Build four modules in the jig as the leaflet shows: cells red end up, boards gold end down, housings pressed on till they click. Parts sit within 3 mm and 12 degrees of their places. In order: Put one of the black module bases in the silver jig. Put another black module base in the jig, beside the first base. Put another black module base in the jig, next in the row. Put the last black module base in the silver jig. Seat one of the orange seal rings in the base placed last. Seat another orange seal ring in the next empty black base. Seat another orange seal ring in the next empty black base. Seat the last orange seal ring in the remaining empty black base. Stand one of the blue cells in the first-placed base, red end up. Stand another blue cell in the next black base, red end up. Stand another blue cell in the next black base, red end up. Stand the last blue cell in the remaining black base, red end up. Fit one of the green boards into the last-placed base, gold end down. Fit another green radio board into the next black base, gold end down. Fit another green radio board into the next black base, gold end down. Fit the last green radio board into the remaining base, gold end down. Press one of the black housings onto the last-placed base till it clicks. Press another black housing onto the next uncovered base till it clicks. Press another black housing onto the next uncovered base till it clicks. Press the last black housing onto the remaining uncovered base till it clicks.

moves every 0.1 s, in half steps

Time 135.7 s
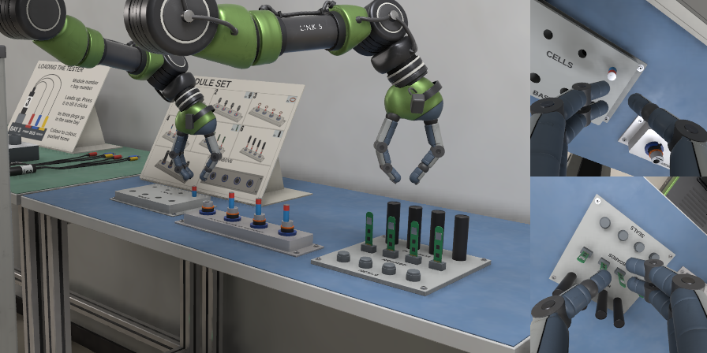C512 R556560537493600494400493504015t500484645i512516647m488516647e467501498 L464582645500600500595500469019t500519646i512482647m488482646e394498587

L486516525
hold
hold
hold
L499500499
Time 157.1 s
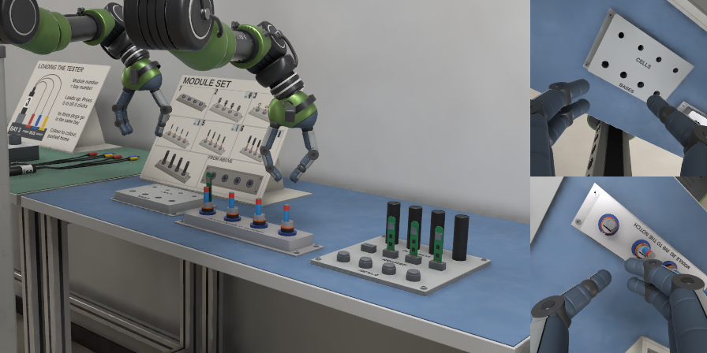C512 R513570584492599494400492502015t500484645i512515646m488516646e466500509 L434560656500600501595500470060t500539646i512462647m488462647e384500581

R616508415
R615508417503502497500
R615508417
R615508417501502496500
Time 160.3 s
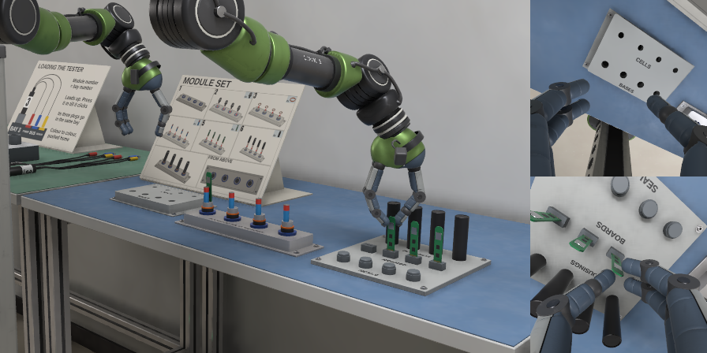C512 R555582555495600496400495504006t500488645i512511646m488512646e475499506 L434560656500600501595500470060t500539646i512462647m488462647e384500581

Rt500505500i500496500m500495500
Rt500505500i500496500m500495500
Rt500504500i500495500m500495500
Rt500503500i500495500m500496500
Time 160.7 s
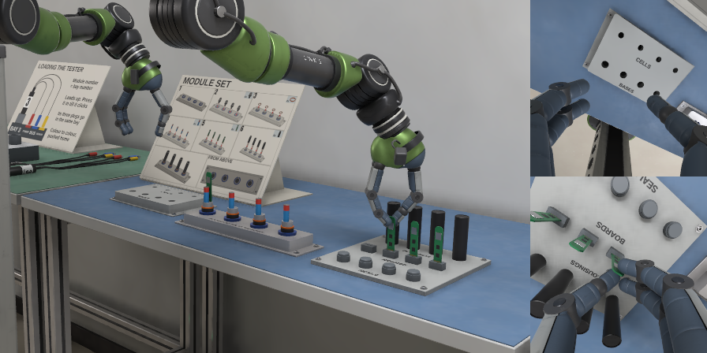C512 R555582555495600496400495504000t500493646i512507647m488506647e475499506 L434560656500600501595500470060t500539646i512462647m488462647e384500581

Rt500504498i500497499m500498499
Rt500508496i500495497m500496497
Rt500511494i500492496m500493496
Ri500492496m500494497
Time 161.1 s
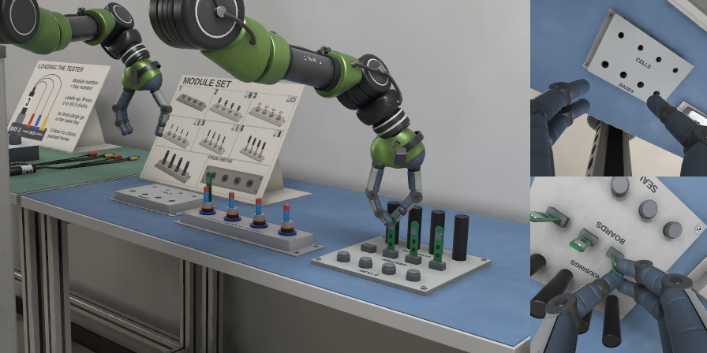C512 R555582555495600496400495504000t500496644i512506646m488504645e475499506 L434560656500600501595500470060t500539646i512462647m488462647e384500581

Ri500491496m500494497
R499494499t500508496i500492496
R499488499
R499476499m500494498
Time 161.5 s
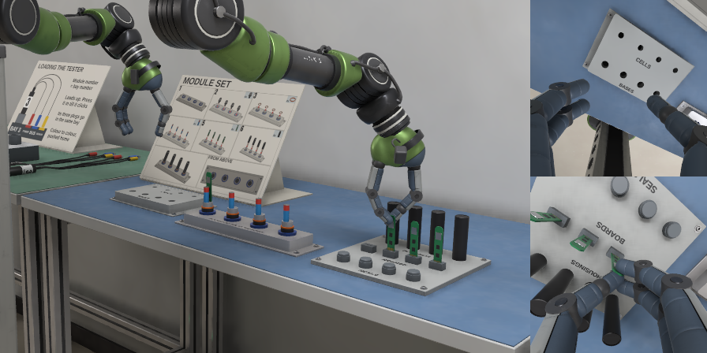C512 R555581555495600496400495504000t500497644i512506646m488504645e475499506 L434560656500600501595500470060t500539646i512462647m488462647e384500581

R499464499
R492458506
R477456517499500501500
R456462535499500504500
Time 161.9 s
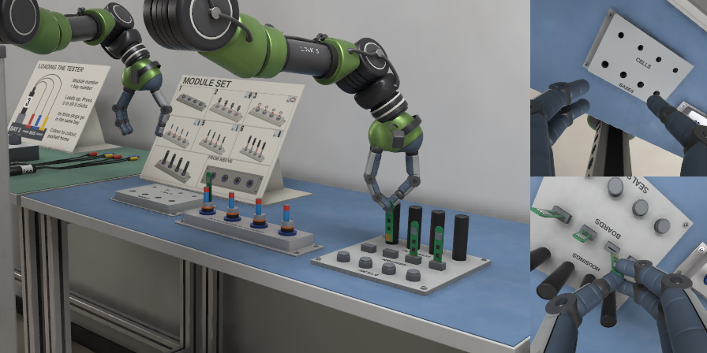C512 R553574556495600496400495504000t500497644i512506646m488504645e474499505 L434560656500600501595500470060t500539646i512462647m488462647e384500581

R432472554497500508500
R415482568497500511500i500493497
R404490576496502513500
R402492581496502516500
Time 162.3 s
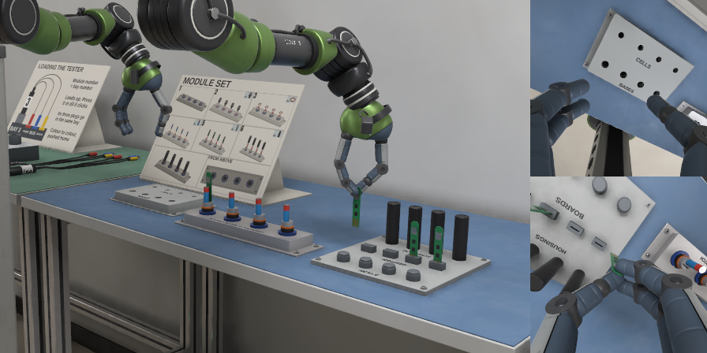C512 R539572568489599494401489504000t500497644i512506646m488504645e472499507 L434560656500600501595500470060t500539646i512462647m488462647e384500581

R400492583494502517500
R400492583496502518500
R400492583494502520500
R400494581496504521500
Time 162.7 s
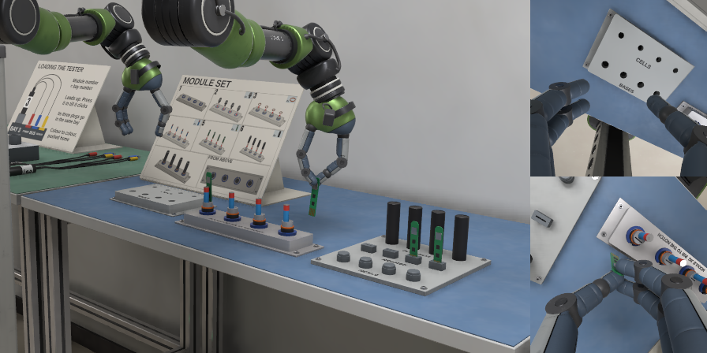C512 R523571582479597491402480506000t500497644i512506646m488504645e472498514 L434560656500600501595500470060t500539646i512462647m488462647e384500581

R400492581494504520500
R400492581496502518500
R400492581496502518500
R407494576497502517500
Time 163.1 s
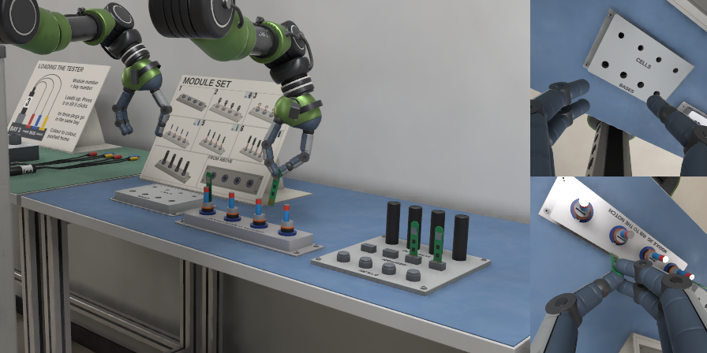C512 R506570595469594489405470508000t500497644i512506646m488504645e473495523 L434560657500600501595500470060t500539646i512462647m488462647e384500581

R415496568497502514500
R433502552497502511500
R455508534
R476510518500500506500
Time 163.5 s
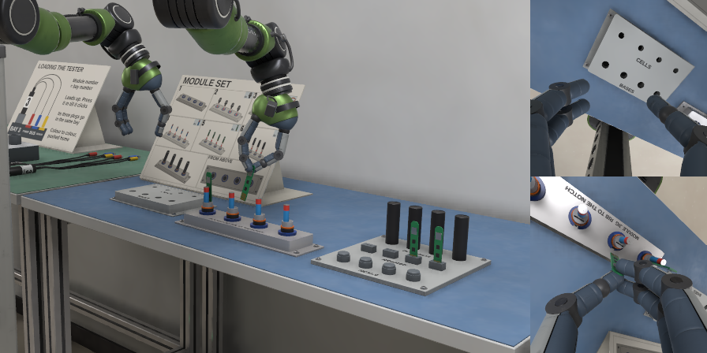C512 R495570604464592487407465510000t500497644i512506646m488504645e472492532 L434560657500600501595500470060t500539646i512462647m488462647e384500581

R490508507500500503500
R496502501
hold
hold
hold
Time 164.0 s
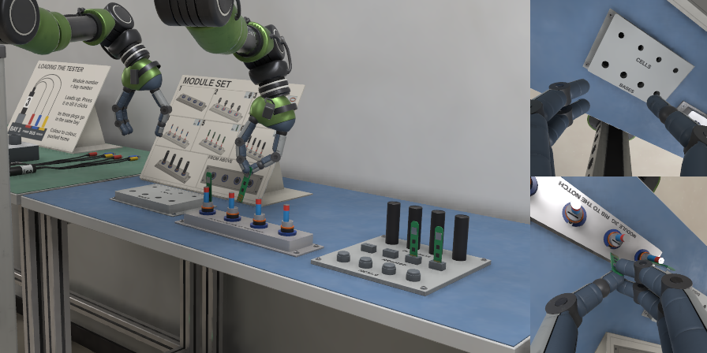C512 R494571605463592487407464510000t500497644i512506646m488504645e472491534 L434560657500600501595500470060t500539646i512462647m488462647e384500581

R500500497
hold
R500500497499500501500
R500498497496500501500
R500500497492500503500
R500500497489500503500
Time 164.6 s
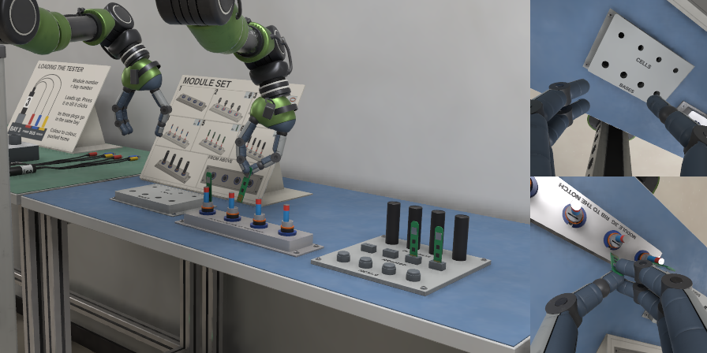C512 R494571605462591485408463511000t500497644i512506646m488504645e473490535 L434560656500600501595500470060t500539646i512462647m488462647e384500581

R501500499484500504500
R500500500484500504500
R500500497486500503500
hold
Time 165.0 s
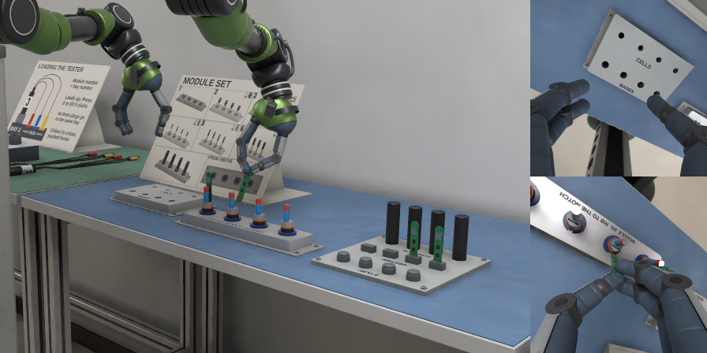C512 R494572605460589478408462514000t500497644i512506646m488504645e475486542 L434560657500600501595500470060t500539646i512462647m488462647e384500581

R500498497496500501500
hold
hold
hold
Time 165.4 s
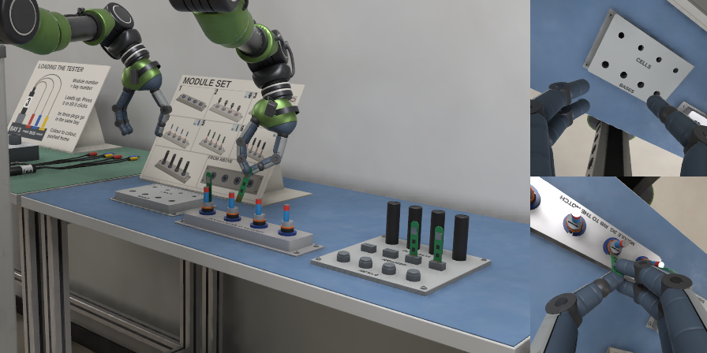C512 R494571605459588476409462515000t500497644i512506646m488504645e475485543 L434560657500600501595500470060t500539646i512462647m488462647e384500581

hold
hold
R500498497
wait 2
R499500493
R494500492
R492502489499500499500
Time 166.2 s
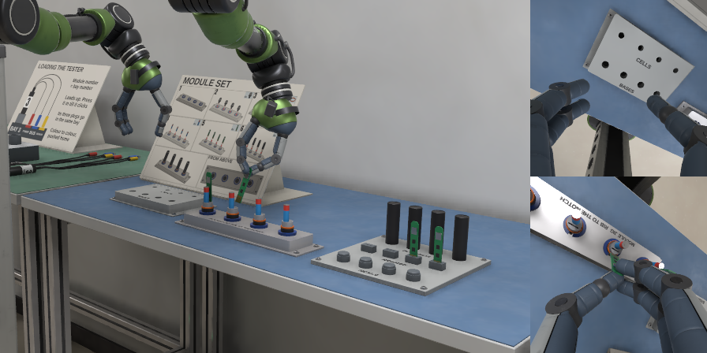C512 R494572604459588476409462515000t500497644i512506646m488504645e475486543 L434560657500600501595500470060t500539646i512462647m488462647e384500581

R489504489
R492506489
R493506490
R496506493
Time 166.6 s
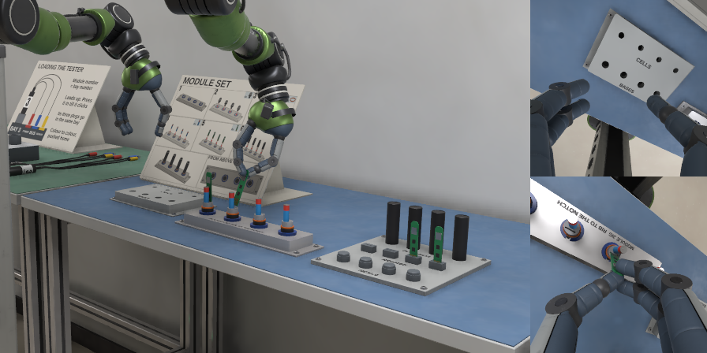C512 R492573603460588475408463515000t500497644i512506646m488504645e474487542 L434560657500600501595500470060t500539646i512462647m488462647e384500581

R499506496
hold
hold
R501500496503500497500
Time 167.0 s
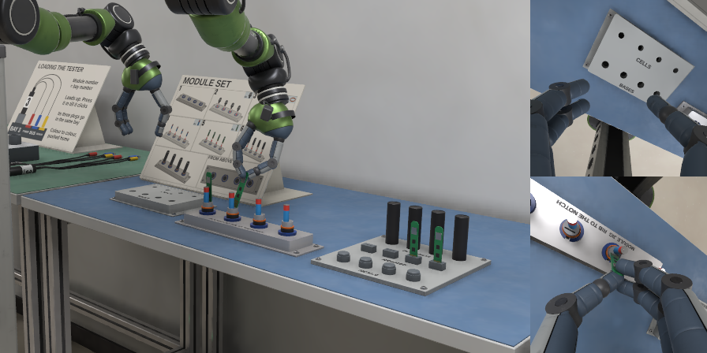C512 R492574603460588475408463515000t500497644i512506646m488504645e474486542 L434560657500600501595500470060t500539646i512462647m488462647e384500581

R497500494506500494500
R493498490508500489500
R487498490511498483500
R484498487511498480500
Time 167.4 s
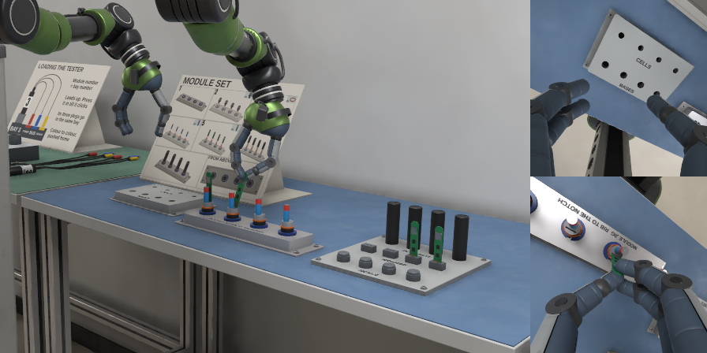C512 R492574602466592479406468513000t500497644i512506646m488504645e472490537 L434560657500600501595500470060t500539646i512462647m488462647e384500581

R483498489513498479500
R483498489513500479500
R484500490513500479500
R486502489513500479500
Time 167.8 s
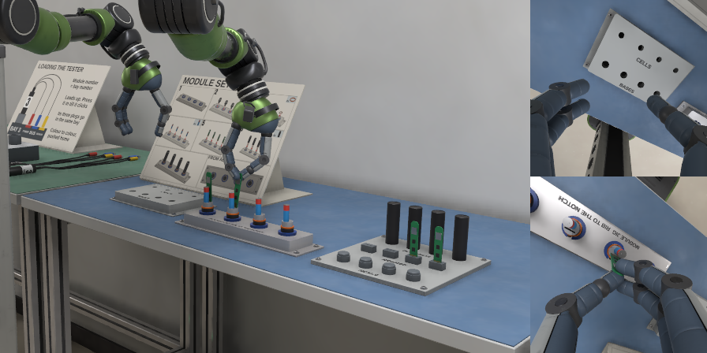C512 R489574601478597486403479511000t500497644i512506646m488504645e467494529 L434560657500600501595500470060t500539646i512462647m488462647e384500581

R486502489511498480500
R486506489510494482500
R487506493510488484500
R492506494
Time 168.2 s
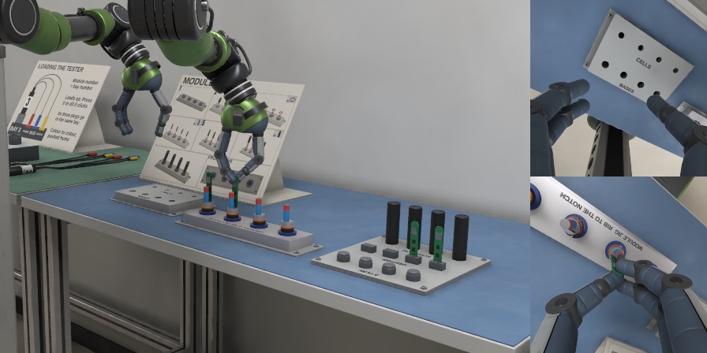C512 R487575600489599491401489506000t500497644i512506646m488504645e464496523 L434560657500600501595500470060t500539646i512462647m488462647e384500581

hold
R499500499501498499500
hold
hold
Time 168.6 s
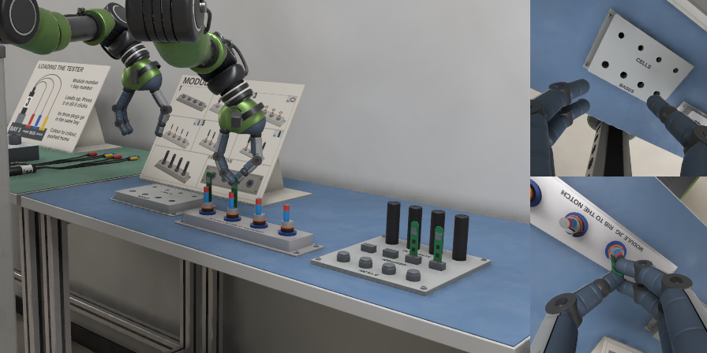C512 R487575600490599492401490504000t500497644i512506646m488504645e463497522 L434560657500600501595500470060t500539646i512462647m488462647e384500581

Rt500507497i500494498m500495498
Rt500503499i500498499m500498499
Rt500499500i500501500m500501500
Rt500498500i500502500m500502500
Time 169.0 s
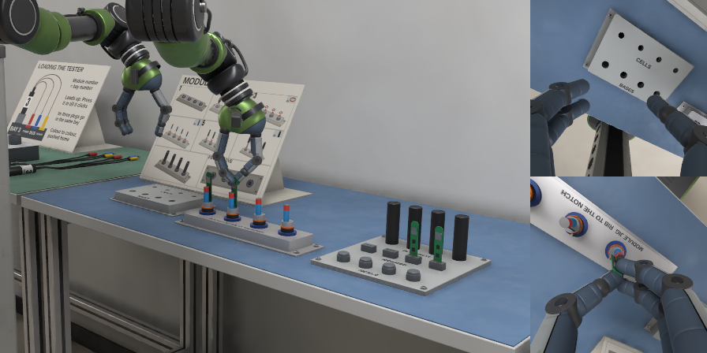C512 R487575600490599492401490504000t500496644i512507646m488505646e463497522 L434560657500600501595500470060t500539646i512462647m488462647e384500581

Rt500497500i500503500m500503500
Rt500496500i500504500m500504500
Rt500491501i500508500m500508501
Rt500491501m500508501
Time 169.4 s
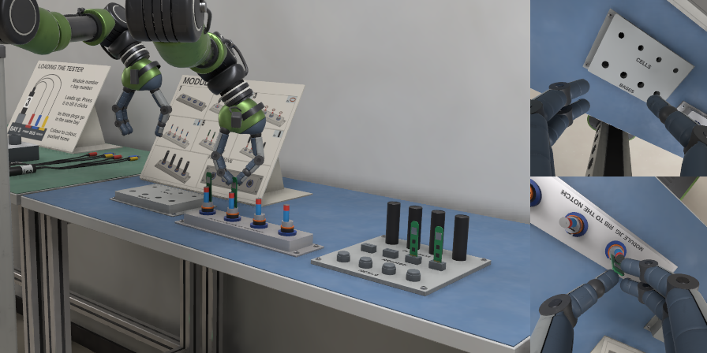C512 R487575600490599492401490504004t500490644i512512646m488510646e463497522 L434560657500600501595500470060t500539646i512462647m488462647e384500581

Ri500504500
hold
R500498497
R500492497m500501500
R500486497t500499500
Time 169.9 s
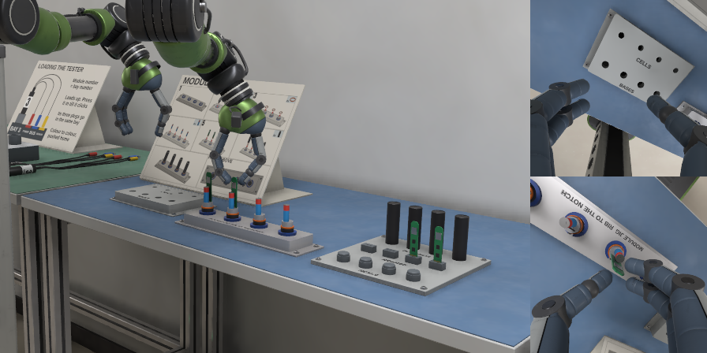C512 R487575600490599492401490504013t500485645i512515646m488514646e463497522 L434560657500600501595500470060t500539646i512462647m488462647e384500581

R500476497
R501468496i500501500m500501500
R513464487
R531468475501500499500
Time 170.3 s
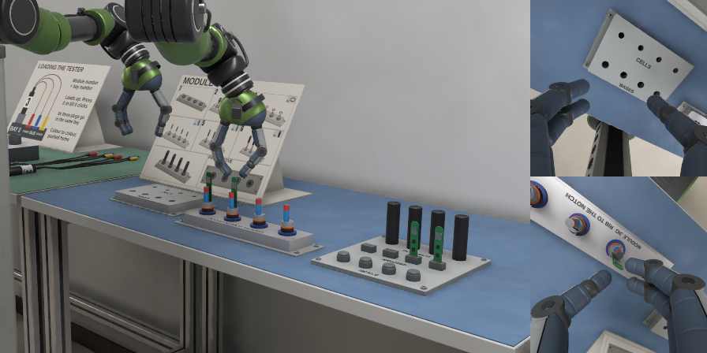C512 R487570599490599492401490504014t500484645i512515646m488515646e463497520 L434560657500600501595500470060t500539646i512462647m488462647e384500581

R558480456
R582492441
R600502428501500499500
R609506422
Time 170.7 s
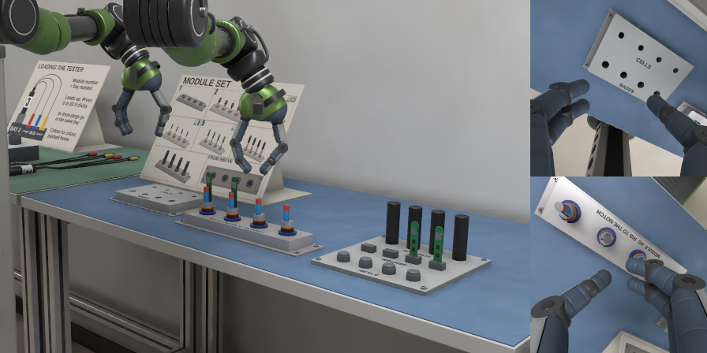C512 R499568591490599493401490504015t500484645i512516646m488516646e465499513 L434560657500600501595500470060t500539646i512462647m488462647e384500581

R610508421503500497500
R610508421
R609508419501500496500
R609508419501500496500
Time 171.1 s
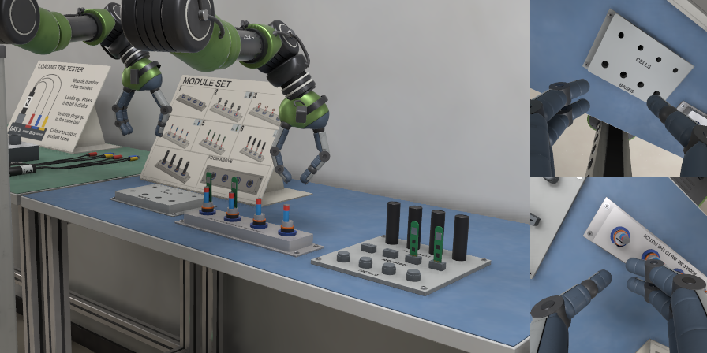C512 R518569578491599494400491504015t500484645i512516646m488516646e466500506 L434560656500600501595500470060t500539646i512462647m488462647e384500581

R610508421501500496500
R610508421503500494500
R610508421
R610508421
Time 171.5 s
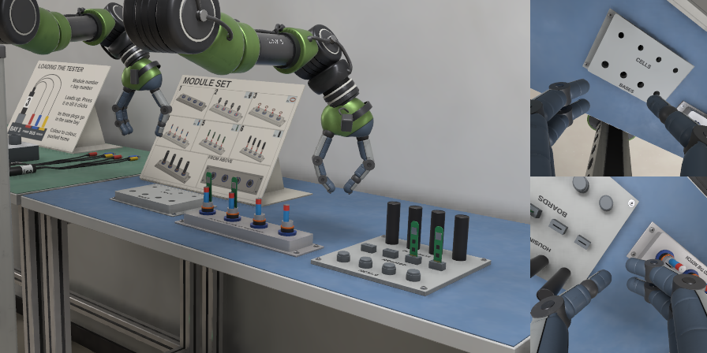C512 R536571566492600495400493504015t500484645i512516646m488516646e468500504 L434560656500600501595500470060t500539646i512462647m488462647e384500581

R610508421501500496500
R608508424
R600510428501500496500
R588512438
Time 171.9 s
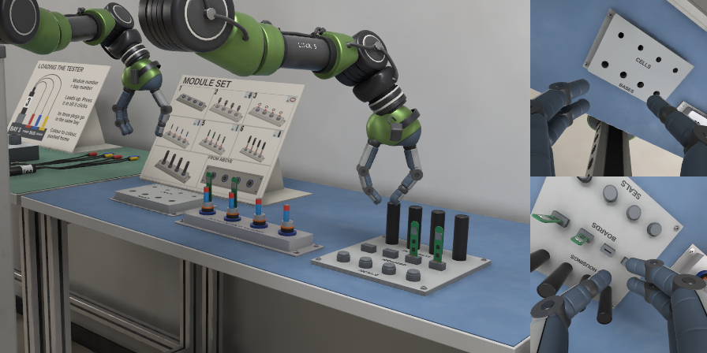C512 R554573553493600496400494504015t500484645i512516646m488516646e473500504 L434560656500600501595500470060t500539646i512462647m488462647e384500581

R565514452
R540516469
R518512484
hold
